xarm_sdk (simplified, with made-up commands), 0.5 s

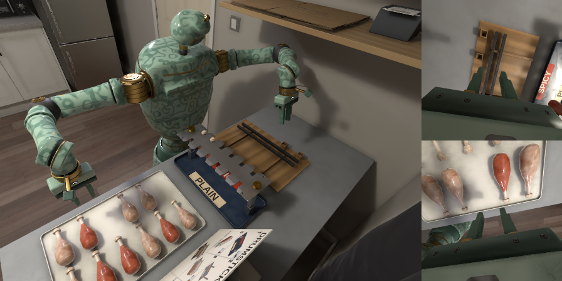R 335 -574 127, -1 1 -100, -2 -100 0, 36. L 544 231 196, 26 -1 -97, -2 -100 0, 36. Base. Camera 865 -545 754, -52 52 -68, 66 75 6
right.set_servo_cartesian([335.1, -573.8, 126.6, -179.7, 0.4, -1.0])
right.set_gripper_position(275)
left.set_servo_cartesian([544.0, 230.8, 196.4, 179.8, -15.2, -1.2])
left.set_gripper_position(279)
base.move(0.0, 0.0, 0.0)

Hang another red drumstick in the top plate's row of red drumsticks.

right.set_servo_cartesian([326.5, -621.0, 77.5, -180.0, 0.2, -1.0])
left.set_servo_cartesian([544.2, 231.1, 196.1, 179.9, -15.2, -1.2])
base.move(-0.1, 0.1, 0.0)
